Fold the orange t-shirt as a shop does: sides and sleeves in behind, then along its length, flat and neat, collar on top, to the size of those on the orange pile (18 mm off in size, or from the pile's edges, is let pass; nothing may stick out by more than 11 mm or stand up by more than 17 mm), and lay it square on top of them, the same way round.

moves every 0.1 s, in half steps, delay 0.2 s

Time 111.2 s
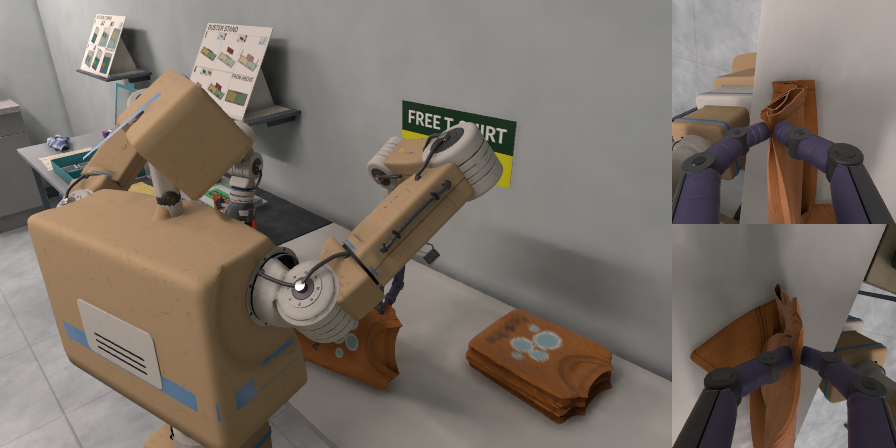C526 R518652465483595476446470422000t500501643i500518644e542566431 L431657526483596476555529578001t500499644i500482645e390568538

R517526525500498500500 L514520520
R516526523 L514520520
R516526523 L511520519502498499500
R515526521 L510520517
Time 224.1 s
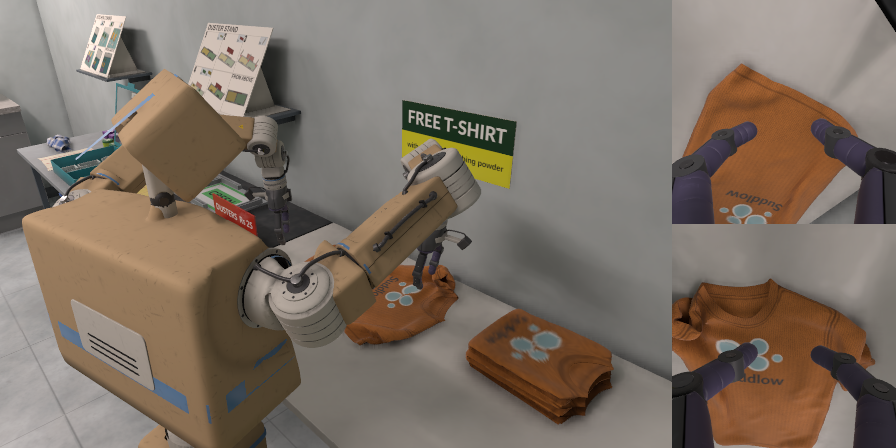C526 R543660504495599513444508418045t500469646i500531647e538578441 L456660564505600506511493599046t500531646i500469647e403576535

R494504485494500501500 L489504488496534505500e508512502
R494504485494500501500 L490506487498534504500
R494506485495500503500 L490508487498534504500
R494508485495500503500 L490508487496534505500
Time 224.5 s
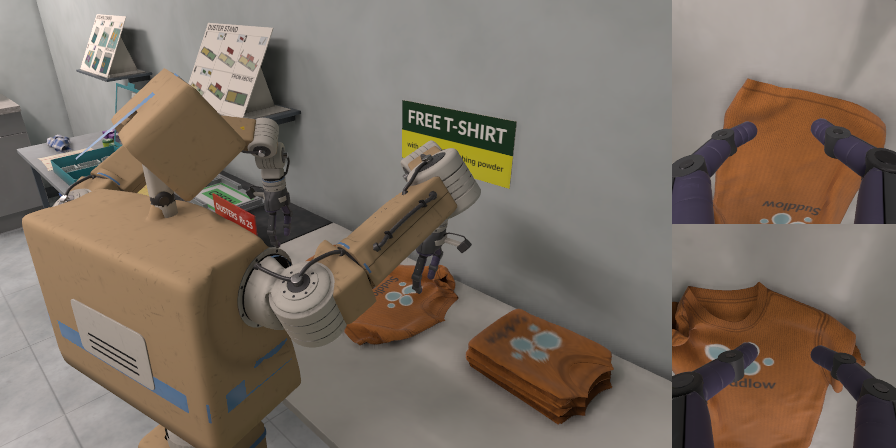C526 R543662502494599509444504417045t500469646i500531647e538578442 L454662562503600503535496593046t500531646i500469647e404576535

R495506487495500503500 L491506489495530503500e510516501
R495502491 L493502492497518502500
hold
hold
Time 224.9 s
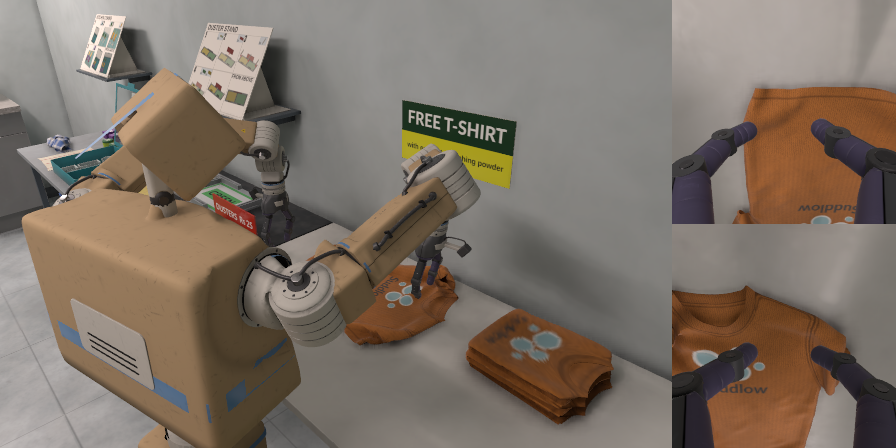C526 R542664499491599506444500417045t500469646i500531647e538579442 L453664560500600500556500583046t500531646i500469647e404577535

R496498498 L498500497
R497508502 L503508501499500498500
R497520506 L506520503497500495500
R500528512 L508528507496500493500
R500532512 L509532508496500493500
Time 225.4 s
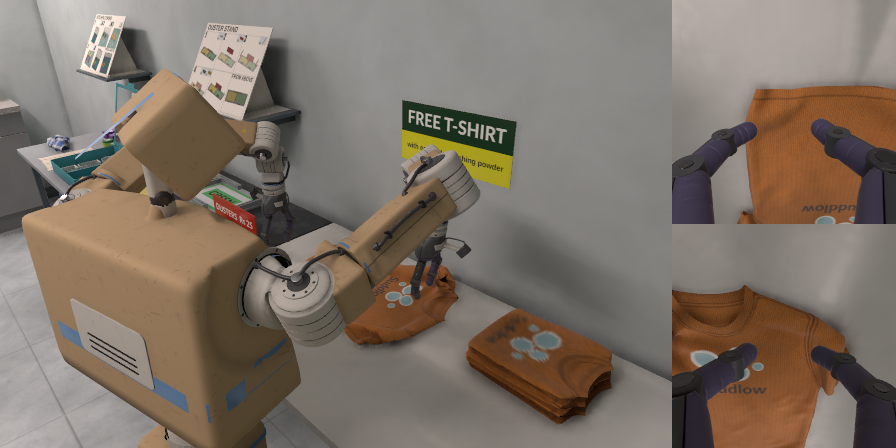C526 R542664500491599506444500417045t500469646i500531647e538580442 L453664560500600499556500583046t500531646i500469647e405578535

R498534513503500501500 L511534507496500493500
R497536511 L512536505498500492500
R499534510 L510536506498500492500
R499536510 L508536507496500493500
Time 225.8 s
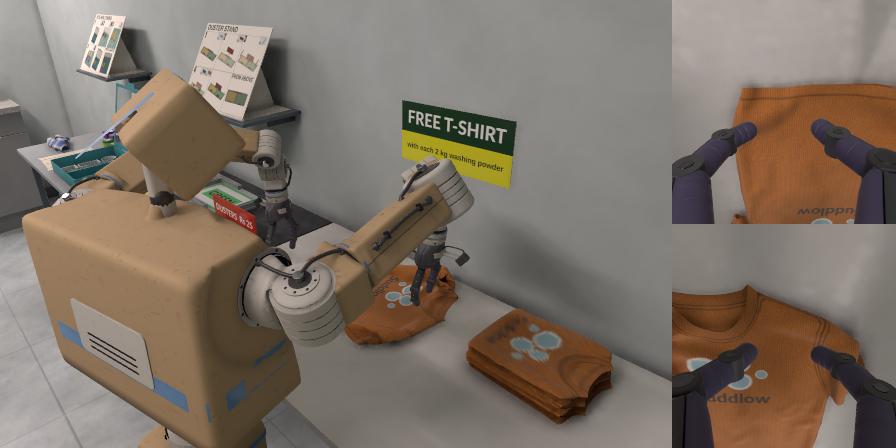C526 R542672503491599506444500417045t500469646i500531647e537585446 L456672562505600496556501583046t500531646i500469647e406584537

R499536505 L506534503497500495500
R499534503501500502500 L504534500
R498530501 L501530497
R498528497 L499528498
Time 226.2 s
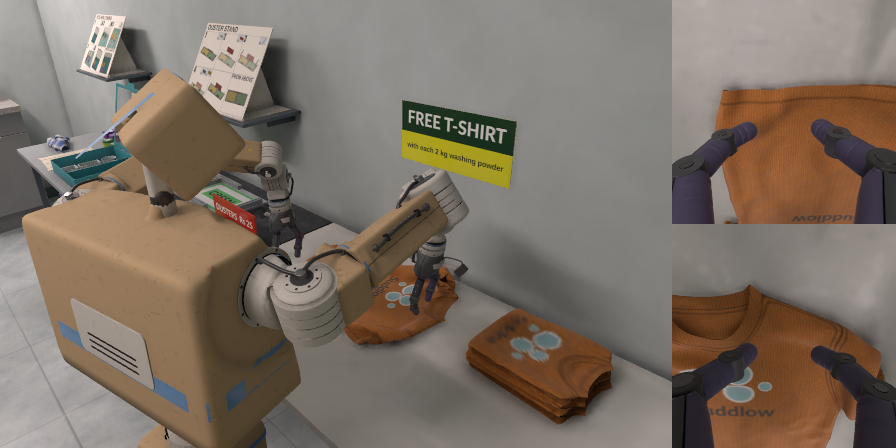C526 R542680505490599506444500417045t500469646i500531647e536591449 L458680563509599493557500582046t500531646i500469647e407590538

R498524497 L497524499
R498522497 L496524498
R496518498 L496518498
R498516497 L496516498
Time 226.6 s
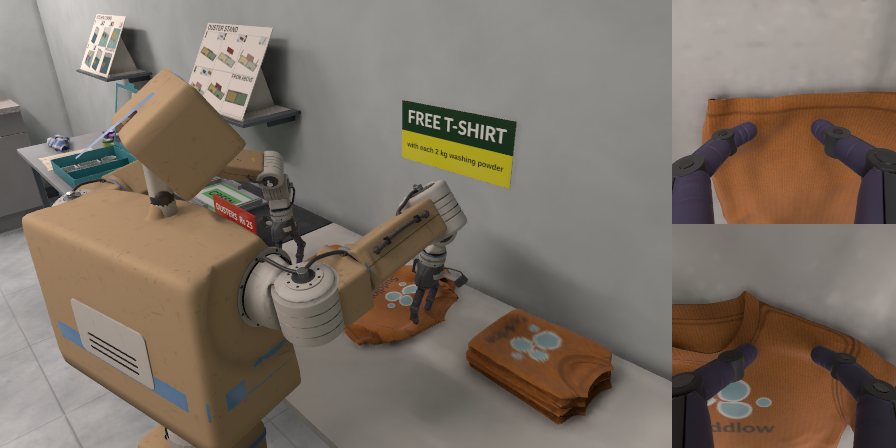C526 R542686505489599506444499417045t500469646i500531647e536595450 L459686564509599493557500582046t500531646i500469647e408595538

R498512497 L496512498
R498508497 L498510497
R498506497
R498506497t500499500
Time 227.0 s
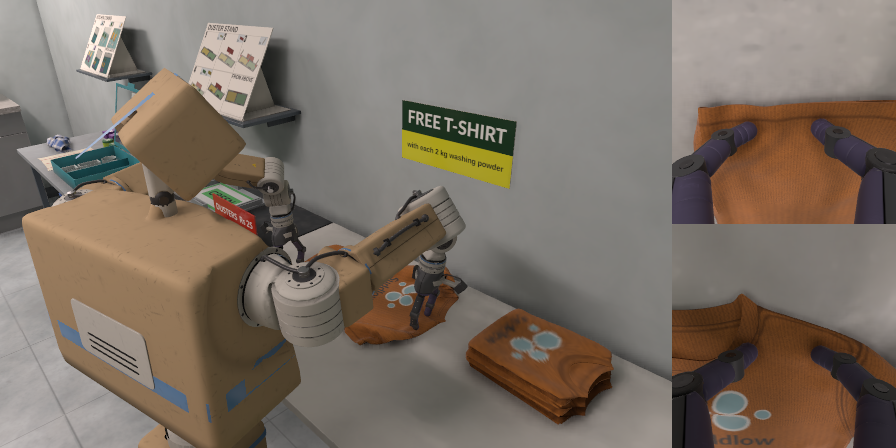C526 R542690506490599507444500417045t500470646i500531647e536598450 L459690564510599493557500582046t500531646i500469646e409598538

Ri500499500 Li500500501
hold
Rt500505500i500494500 Lt500494500i500505501
Rt500503500i500498500 Lt500488500i500511501
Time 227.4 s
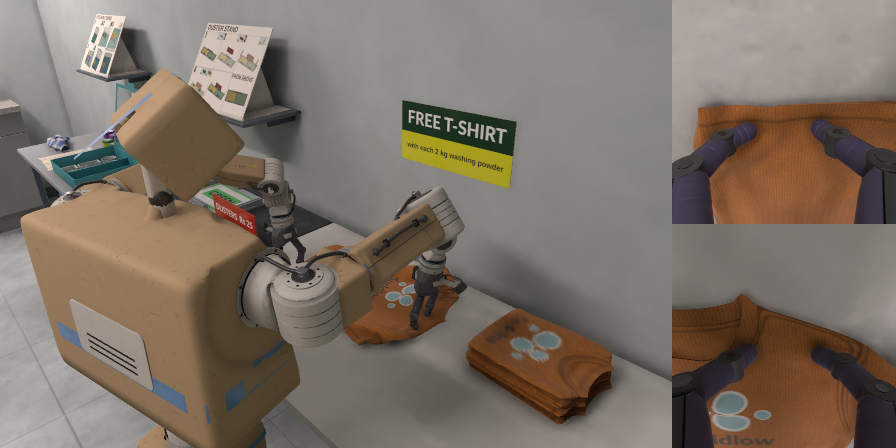C526 R542690506490599507444500417045t500469646i500531646e535598451 L459690563510599493557500582046t500531646i500469646e409598538

Rt500511498i500483496 Lt500489500
Rt500522493i500468488 Lt500495500i500498501
Rt500529489i500459481 Lt500495499i500507499
Rt500524490i500468484 L496506498t500484494i500522492
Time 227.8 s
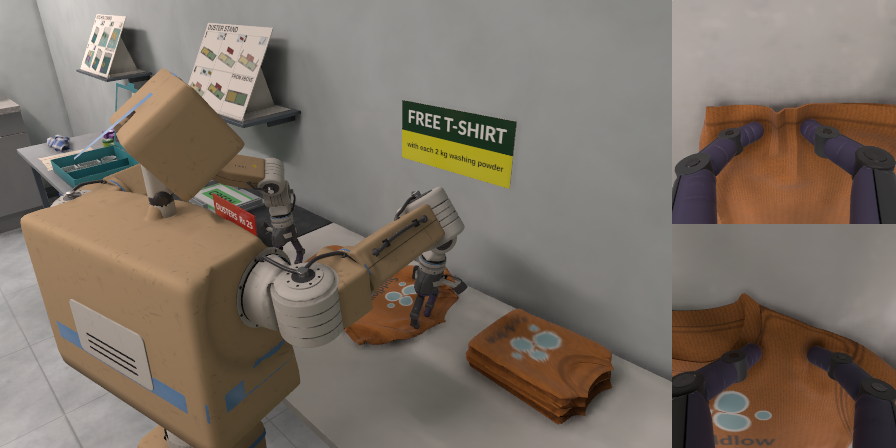C526 R542690506490599507444500417031t500475645i500523645e535598451 L459690563509599493557500583028t500521646i500476646e409598538

Rt500516494i500480491 Lt500475489i500536484
Rt500512496i500485495 Lt500476488i500535482
Rt500509498i500489497 L498498497t500485494i500521491
Rt500506499i500494499 Lt500491497i500512496
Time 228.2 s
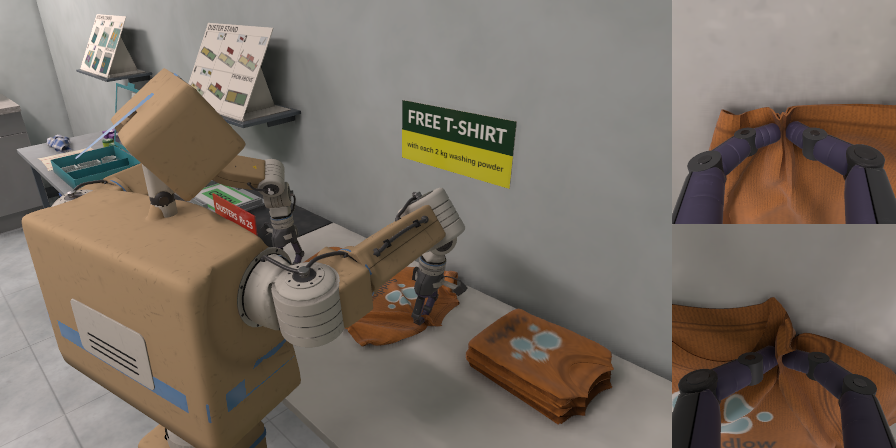C526 R542691506490599507444500417000t500489642i500506640e535598451 L459691564510599493557500582002t500509642i500491641e409598538

Rt500504500i500498501 Lt500495499i500506499
R496502498t500501501i500500502 Lt500497500i500503500
Rt500500501i500502502 L498502497t500499501i500501501
Rt500499501i500503502 Lt500500501i500499502
Ri500503502 Lt500501501i500499502
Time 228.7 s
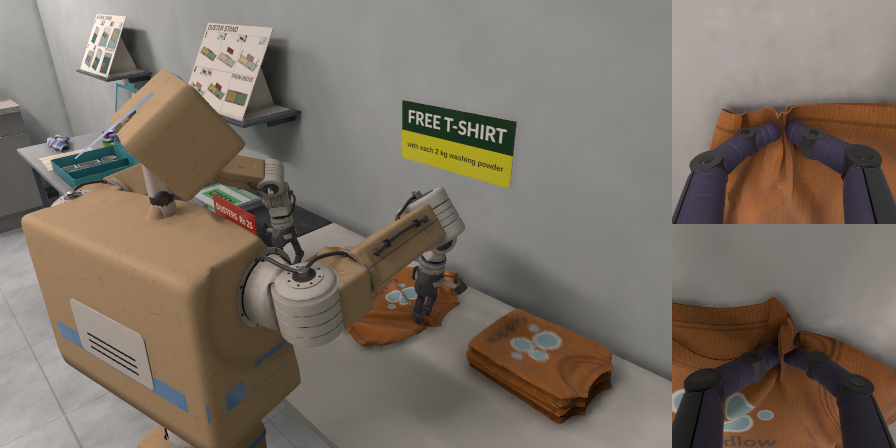C526 R542690506490599507444500417002t500489644i500507643e535598451 L459691564510599494556500583003t500509644i500489644e409598538

Rt500498501i500504502 Li500498501
Rt500497502 Li500498501
Ri500505503 Lt500502501i500497501
Li500497502
Ri500504502
Rt500505498i500493497 Lt500494498i500509497
Rt500515494i500480490 Lt500485493i500522489
Rt500523487i500468480 Lt500476486i500533479
R497504495t500523487i500469480 Li500533479
hold
Ri500469480 Li500532480
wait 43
R498494497501500497500 L496492498502500499500
R498484497 L496482500
R501472497502500496500 L495472503503500498500e494492506
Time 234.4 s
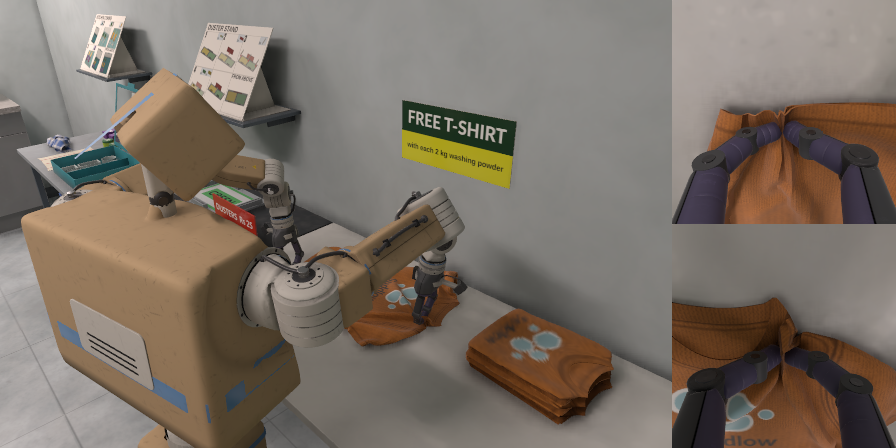C526 R542690506490599507444500417000t500491644i500507643e535598451 L459691564510599494557500582001t500508643i500490644e409598538

R503462498504500495500 L494462501505500497500
R502460499504500495500 L496460500507500496500
R503460501504500495500 L497460502506498499500
R504462500504500495500 L496460505506498499500
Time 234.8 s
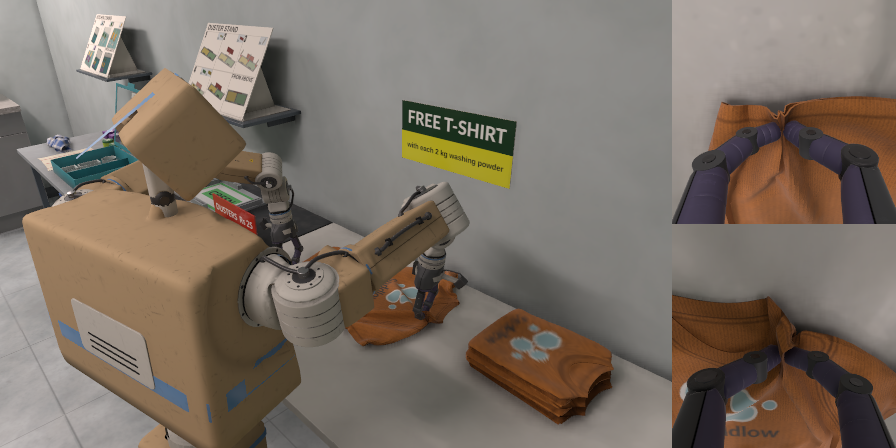C526 R543686506493599509444503417000t500491644i500507643e537594449 L459686565511599496557497582000t500508644i500491644e406595539

R504462500505500497500 L495462503505500497500
R502466499505500497500 L497468502503500498500
R500472500 L497474502503500498500
R499484498 L497484499
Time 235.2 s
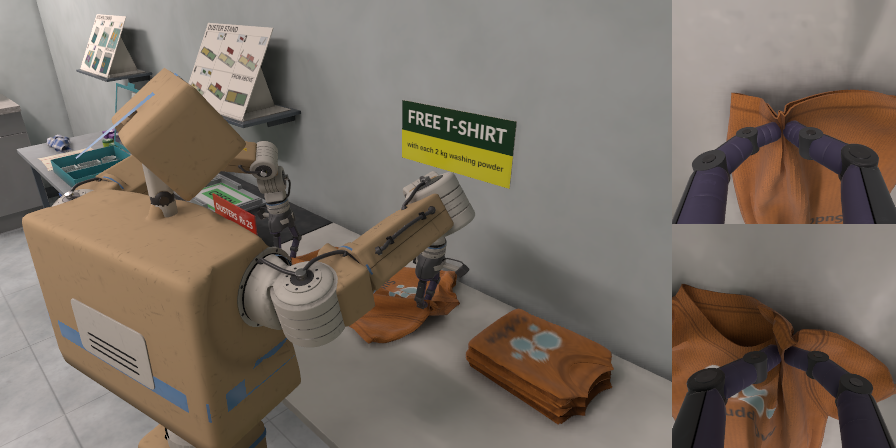C526 R544678507496599512444508418000t500491644i500507643e538589446 L458678566513599501556492583000t500508644i500491643e402590540

hold
hold
hold
hold
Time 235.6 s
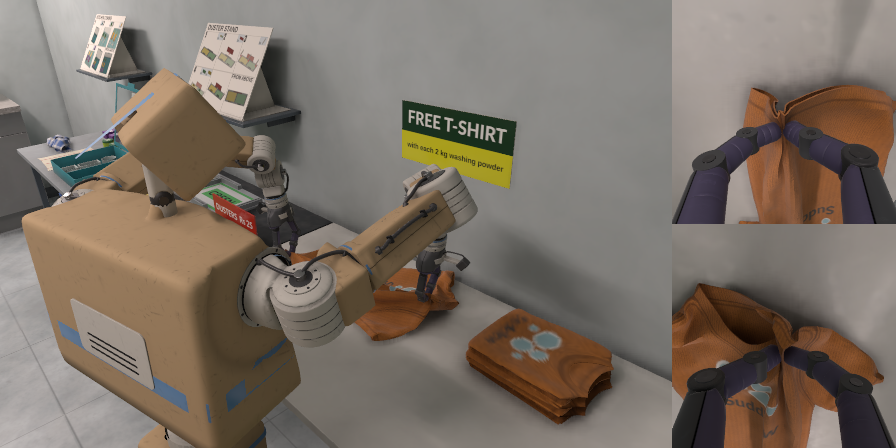C526 R544675507497599513444509418000t500491644i500507643e539587445 L458675566514599502556490582000t500508644i500491643e401587540

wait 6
R498498497501500497500
hold
hold
hold
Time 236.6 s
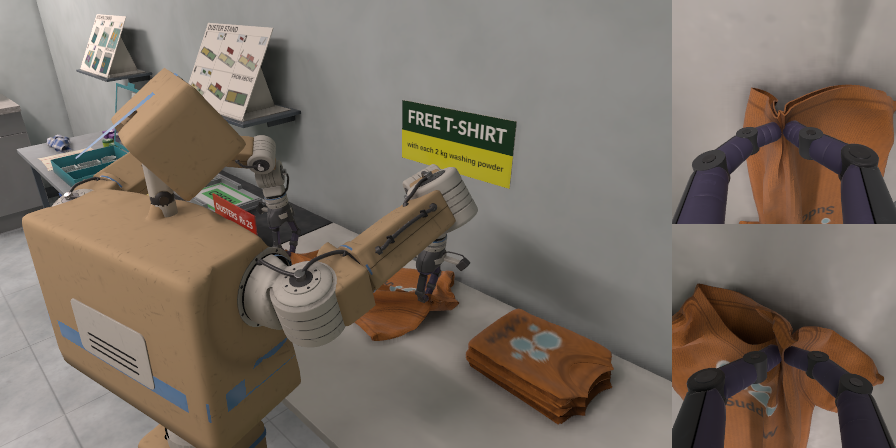C526 R545675507497599513444510418000t500491644i500507643e539587445 L458675566514599502556490582000t500508644i500491643e401588540

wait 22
R501480502503502498500 L498480501503500498500
R505462504505502497500 L500464504508498498500
R507450508508500493500 L502452508510498497500
R508448509508500491500 L503450510510500494500
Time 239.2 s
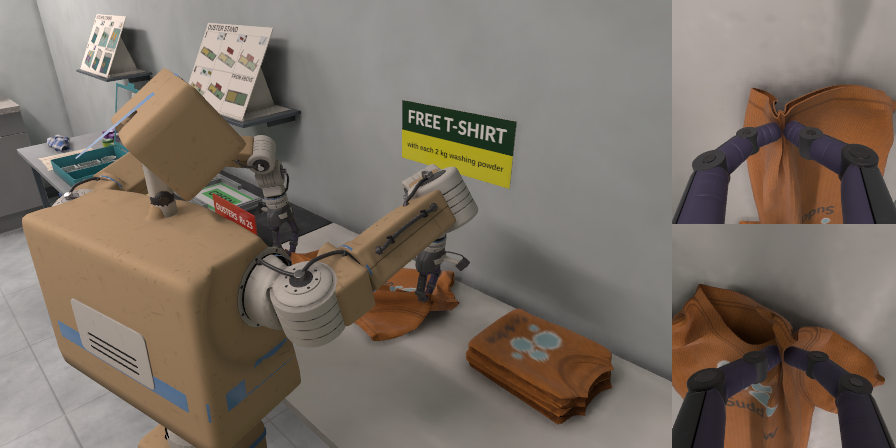C526 R545674507498599514444511418000t500491644i500507643e539587444 L458674567514599503556489582000t500508644i500491643e401587540

R509446511508500491500 L505444513510500494500
R509442511509500492500 L505440513511500496500
R511438512511502491500 L507440512513498495500
R513436514510502490500 L508436514515498494500
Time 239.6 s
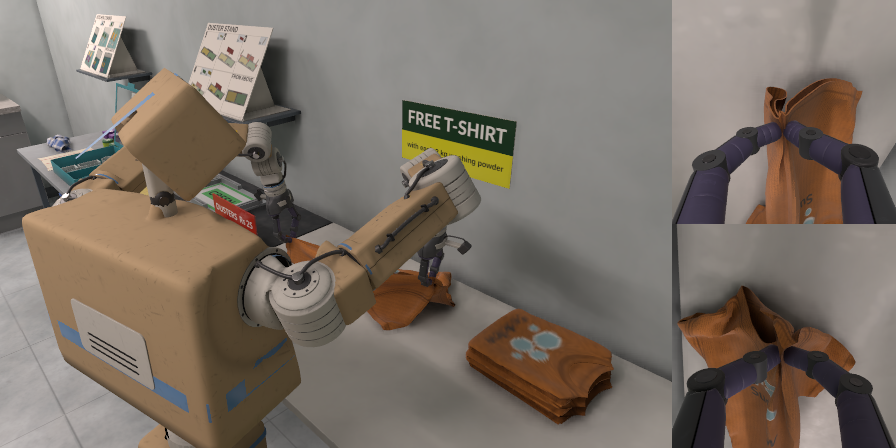C526 R547664510504598520444519419000t500491644i500507643e539581442 L460664569518598510555481582000t500508644i500491643e398581540

R512432516512502489500 L507432517515500494500
R512430516512500489500 L508432518515500494500
R513430518512500489500 L511430519516498491500
R514430520514502487500 L511430519516498491500
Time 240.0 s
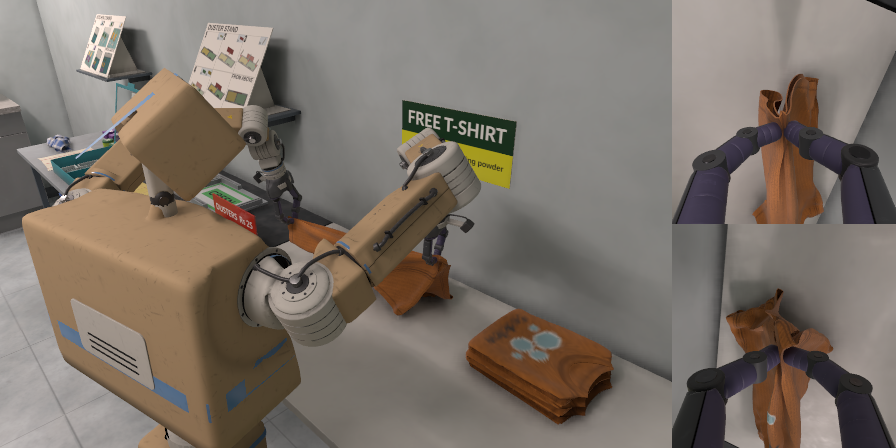C526 R550651513511596528445529421000t500491644i500507643e538574440 L462651573522596520553471580000t500508644i500491643e396574538

R514430520514502487500 L511430519517500493500
R514428520514500487500 L512428521518500492500
R516426523515500486500 L513426522518498492500
R516426523517502485500 L513428522517498490500
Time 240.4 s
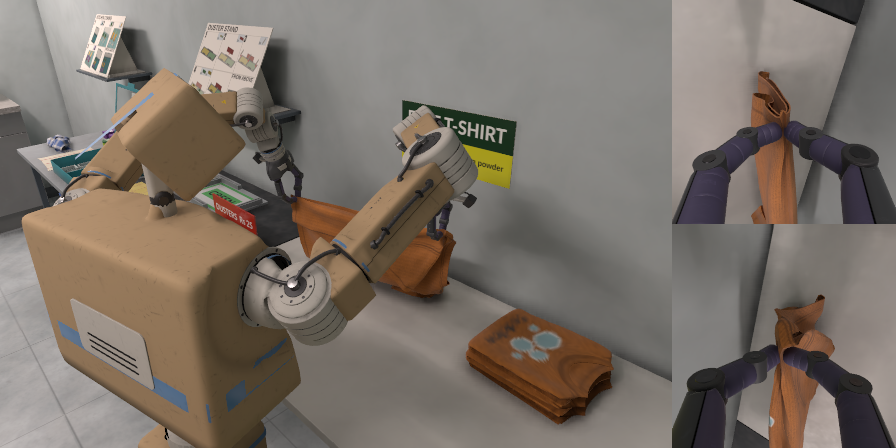C526 R553636518519591536447540425000t500491644i500506643e536568438 L465637578527591531551459576000t500508644i500491643e395568535

R515430521515502486500 L515430521517500490500
R516430523515500486500 L516428523517500490500
R516432523515500486500 L514432524518498492500
R516434523515502486500 L514434524520498491500
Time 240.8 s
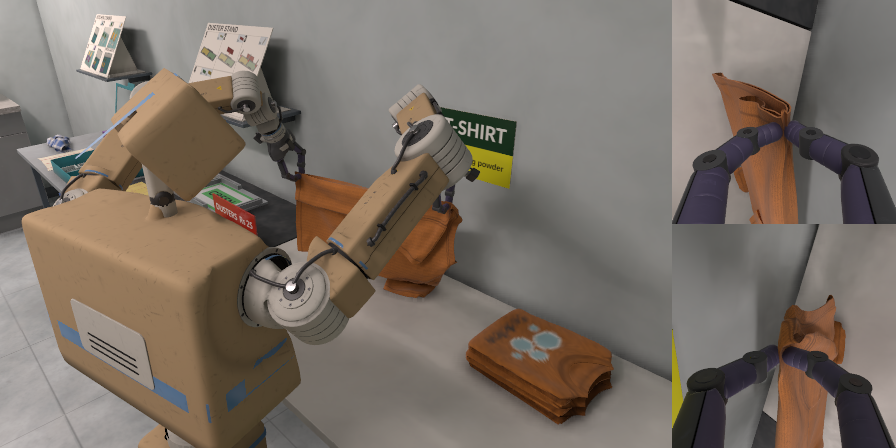C526 R557621523527585545451553430000t500491644i500506643e532563437 L468622583533585542547447571000t500508644i500491643e395563532

R515438521515502486500 L516438523517498490500
R515440521514500487500 L515440521516500491500
R514442520515500489500 L512444521516500491500
R511448519515502489500 L511448519516500491500
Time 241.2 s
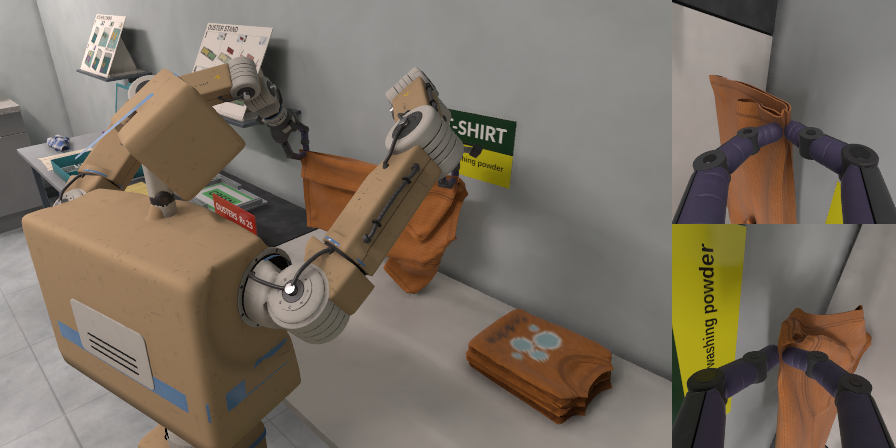C526 R561608529535577554457564437000t500491644i500506643e529560437 L472608589537577552543436564000t500508644i500491643e397559528

R510452517513502490500 L513452518514498492500
R511458515511500491500 L509458516513498495500
R508472509 L505474509
L501488502503500498500
